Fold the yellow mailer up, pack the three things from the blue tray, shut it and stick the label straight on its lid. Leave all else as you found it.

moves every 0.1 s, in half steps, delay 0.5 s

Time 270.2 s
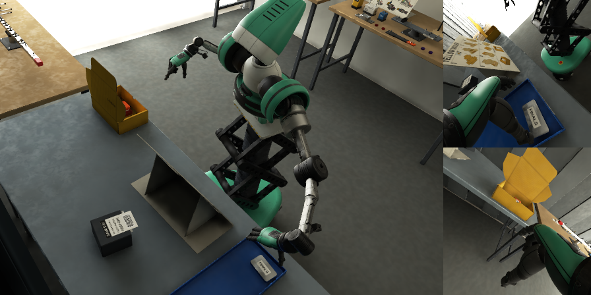C544 R475793679484598487421479442072t515488623i515605623m506543574r490541566l479539559e580774693 L577786426500600500560500420096t515518620i521388621m504388622r488387618l472390598e614744482

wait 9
L499504497500486500500t500495503i500506503m500505503r500506503l500506505e518494504
L497508497500470500500t500490505i500511505m500510504r500512503l501510507
L497508497499462502500t500488504i500512504m500511503r500512502l501510506e543500512
L495508496499462502500t500488502i500510502m500511501r500510501l501508504e537506514
L495508496499462502500i500506500m500511500r500506500l500507503
L495510496501462503500t500498500i500504500m500505500r500506500l500502501
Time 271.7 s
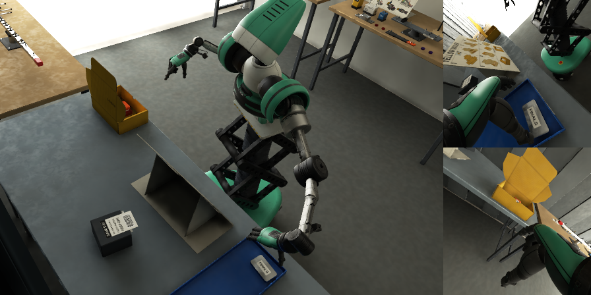C544 R475793679484598487421480442072t515488623i515605623m506543574r490541566l479539559e580774693 L577787426500600500562500422096t515518620i521389621m504389622r488388619l471391599e615743482

L498510495502462501500t500495500i500504500m500504500r500505500l500501501
L498510495500462500500t500495501i500502500m500501500l500502501
L497510497499462502500t500481501i500508501m500505500
L499510497499462502500t500498500i500501500m500501500l500501500
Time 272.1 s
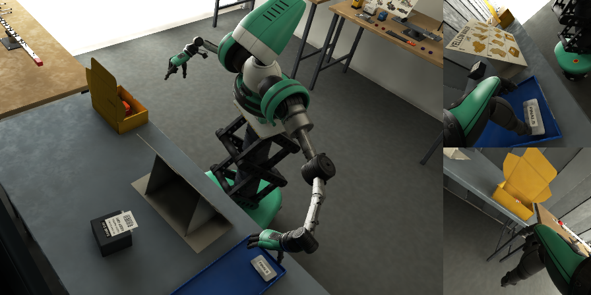C544 R475793679484598487422479442072t515488623i515605623m506543574r490541566l479539559e580774693 L577788425500600499579499439087t515504624i521403626m504402625r488402621l472402606e621743484

L500510496500462500500t501487500i500507501m500504500
L498510495500462500500t500508499i500498499m500499500
L498510495499462502500l501502501
L500510496499462502500
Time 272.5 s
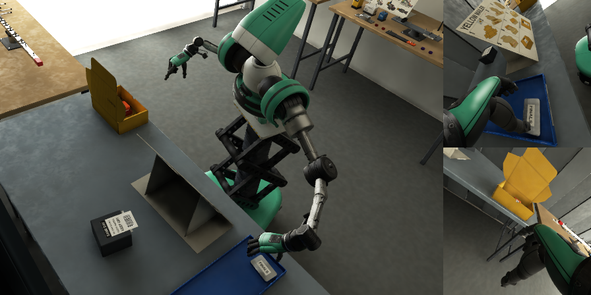C544 R475793679484598487421479442072t515488623i515605623m506543574r490541566l479539559e580774693 L577790424500600500593500463076t515498625i521407626m504407625r488407621l472406607e625749488

L500508496500462500500
L499510497500462500500l500499500
L497510497499462502500
L498510495499462502500
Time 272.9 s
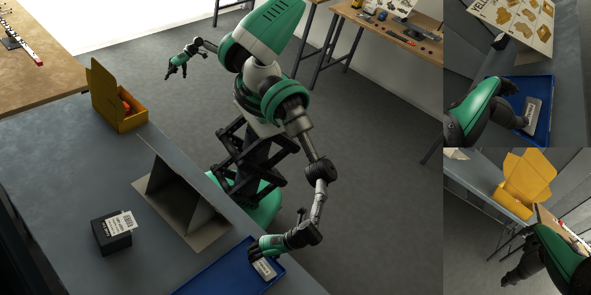C544 R475793679484598487421479442072t515488623i515605623m506543574r490541566l479539559e580774693 L577793423500600500599500490067t515492625i521411626m504410625r488407621l472406607e629756492

L498510495500462500500
L499512497500462500500
L499514497500462500500
L499518497500464500500
